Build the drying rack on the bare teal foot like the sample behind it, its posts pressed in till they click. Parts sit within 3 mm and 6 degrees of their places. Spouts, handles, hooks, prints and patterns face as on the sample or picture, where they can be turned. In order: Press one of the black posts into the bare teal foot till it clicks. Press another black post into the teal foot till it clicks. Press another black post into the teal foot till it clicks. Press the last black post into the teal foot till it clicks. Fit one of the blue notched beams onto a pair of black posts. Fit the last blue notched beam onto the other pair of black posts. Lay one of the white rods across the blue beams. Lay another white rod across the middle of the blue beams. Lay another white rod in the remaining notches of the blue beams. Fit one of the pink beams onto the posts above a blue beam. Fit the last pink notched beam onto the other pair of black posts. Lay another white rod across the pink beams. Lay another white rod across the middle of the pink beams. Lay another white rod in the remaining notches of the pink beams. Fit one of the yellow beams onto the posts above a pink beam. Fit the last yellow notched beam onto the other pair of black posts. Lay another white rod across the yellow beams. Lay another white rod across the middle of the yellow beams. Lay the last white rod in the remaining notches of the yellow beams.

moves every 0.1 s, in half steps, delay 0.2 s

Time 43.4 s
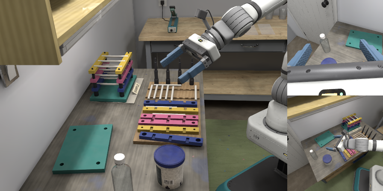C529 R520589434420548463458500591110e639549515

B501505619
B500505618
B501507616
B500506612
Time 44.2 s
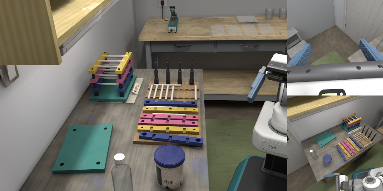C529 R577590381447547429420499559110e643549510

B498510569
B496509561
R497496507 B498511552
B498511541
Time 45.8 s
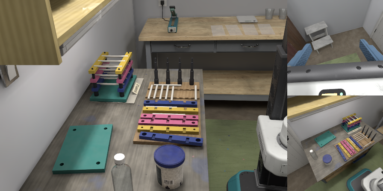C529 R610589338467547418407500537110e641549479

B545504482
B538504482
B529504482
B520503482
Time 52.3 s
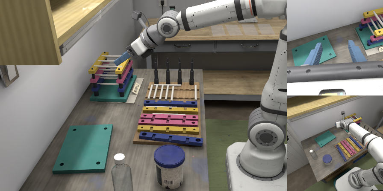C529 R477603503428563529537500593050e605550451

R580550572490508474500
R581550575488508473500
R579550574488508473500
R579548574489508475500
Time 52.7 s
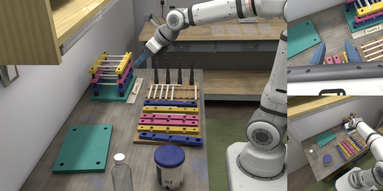C529 R494613518442577527542500591043e603550450

R581548575489508475500
R581548575488508473500
R579548574488508473500
R579548574488508473500
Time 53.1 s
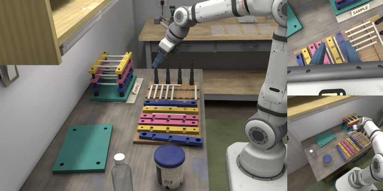C529 R511622534457588522547501588043e596549454

R581548575487508475500
R581548575487508475500
R579548574487508475500
R578548576487508475500
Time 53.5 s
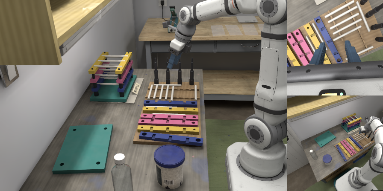C529 R527631549474596514551501586043e589550465

R578548576487508475500
R576548575486508476500
R572546575489506480500
R563542571493504486500
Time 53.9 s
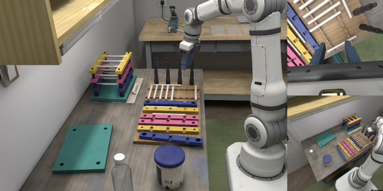C529 R544640564491599505556501583043e584553481

R550536559495502491500
R533526543
R520518529
R510510513
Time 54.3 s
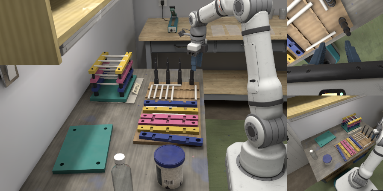C529 R556648577500600499558501581043e583558494

hold
hold
hold
hold
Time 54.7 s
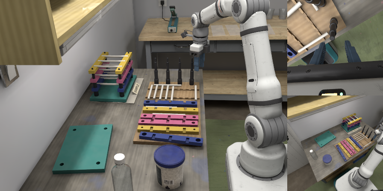C529 R558650579500600499558500581043e583558496

R492504503
R484508511
R472516518500502500500
R465520524
R469518521
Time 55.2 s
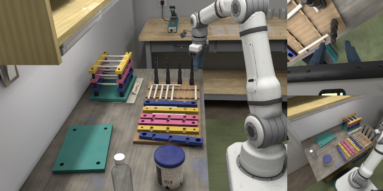C529 R555651581500600500558500581043e581560498

R480512515
R490506507
hold
hold
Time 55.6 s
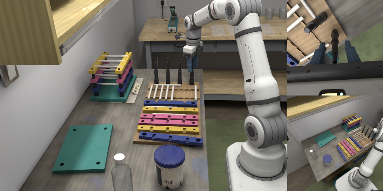C529 R550653585500600500559500581043e579562502

R500502500500500500460
R500502500500500500460
R500502500500500500460
R500502500500500500461
hold
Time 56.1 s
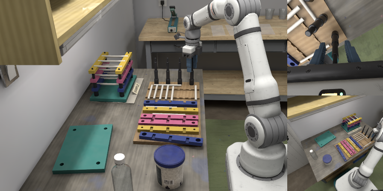C529 R550653585500600500559500581034e579562502

hold
hold
hold
hold
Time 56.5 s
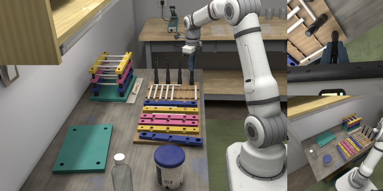C529 R550653585500600500559500581011e579562502

hold
R500492500
R500480500
R497470497
R489470491
R472474474
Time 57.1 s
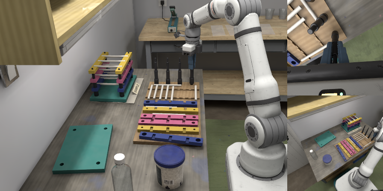C529 R550650585500600500559500581011e579561501

R453480457
R434482440500498500500
R421484430
R415486425500496500500
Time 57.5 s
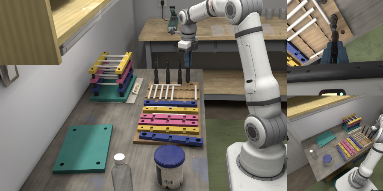C529 R541645577500600500558500581011e577559495

R415486425
R417488426
R415490425499498502500
R415492425499496502500
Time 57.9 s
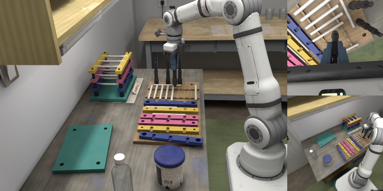C529 R523641561501600500557499582011e574557487

R415492425
R415492425499498502500
R415494425
R415496425498496499500
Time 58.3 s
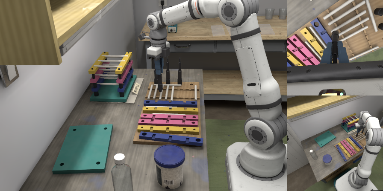C529 R505639546500600500555500583011e569556482

R415498425
R413500424
R415500425499498502500
R415502425499496502500
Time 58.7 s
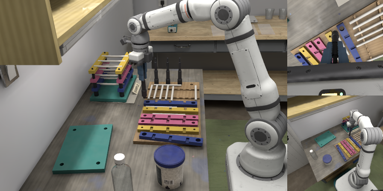C529 R487638530501600500554499584011e562558479

R415508425
R415512425
R416516428499498502500
R426520435
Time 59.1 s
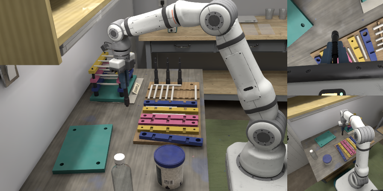C529 R469639515501600500552500585011e552561476

R439524445500498500500
R458522462
R475518478
R491510491
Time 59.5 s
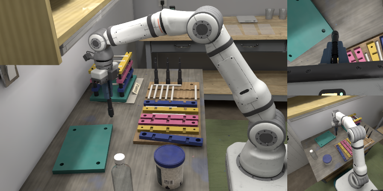C529 R456643503501600500551499586011e543566473

hold
R500502500
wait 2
R497504492
R492508483
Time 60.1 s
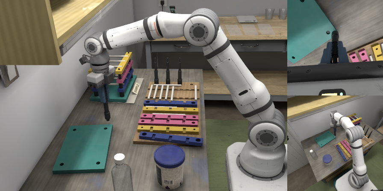C529 R454644502501600500551500586011e541567473

R488514473
R488520468
R491524476
R496524489
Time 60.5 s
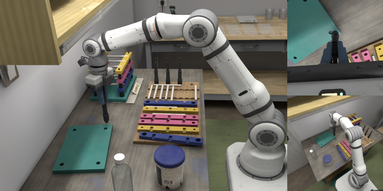C529 R453646498501600500551500586011e540567471

R500522500
R500520500
hold
hold
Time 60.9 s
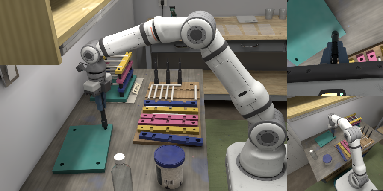C529 R452650496501600500551500586011e539568471

hold
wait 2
R500510500
R500516500
R500522500
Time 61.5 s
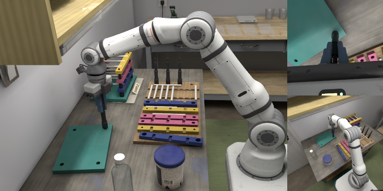C529 R452651496501600500551500586011e538568471

R500522500
R499528502500502500500
R499532502
hold
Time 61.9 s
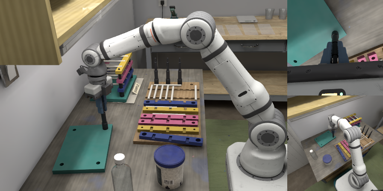C529 R452653496500600500551500586011e538568471

hold
R499524502
R499514502
R499504502
R500498500
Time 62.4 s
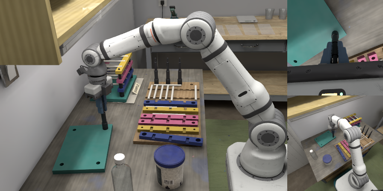C529 R452653496500600500551500586011e538568471

R500496500
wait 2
R499498502
R499502502500502500515
R500502500
